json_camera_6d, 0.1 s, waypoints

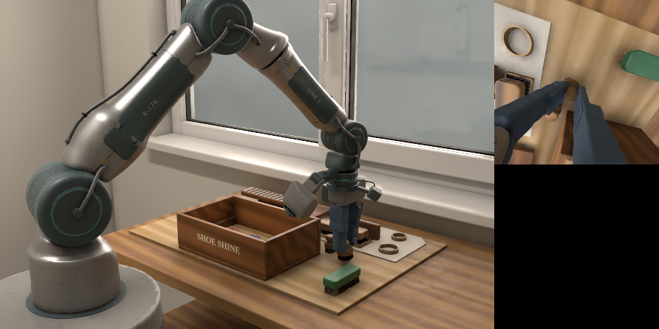R 208 180 1371, 1 97 26, -69 20 -70, 18. Base. Camera 578, -2 -97 -26
{"arm": {"position": [0.208, 0.180, 1.371], "rotation": [0.727, 0.167, -0.666, -0.686, 0.196, -0.700], "gripper": 0.018}, "base": [0.000, 0.000, 0.000]}

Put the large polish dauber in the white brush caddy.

{"arm": {"position": [0.228, 0.158, 1.373], "rotation": [0.720, 0.169, -0.673, -0.694, 0.196, -0.693], "gripper": 0.000}, "base": [0.001, 0.000, -0.001]}
